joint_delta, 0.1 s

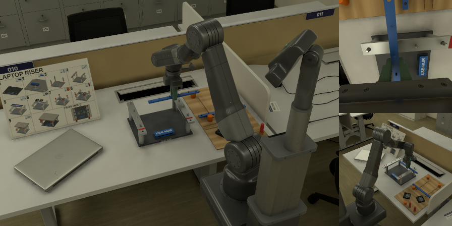R joints -16 42 77 0 60 -74, 600 82 142, 0 0 -100, -100 0 0, 15. Torso joints 454. Base. Camera -843 581 1213, 75 -25 -61, -33 -94 -2

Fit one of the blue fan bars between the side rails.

R441515474504510558494 B500500500
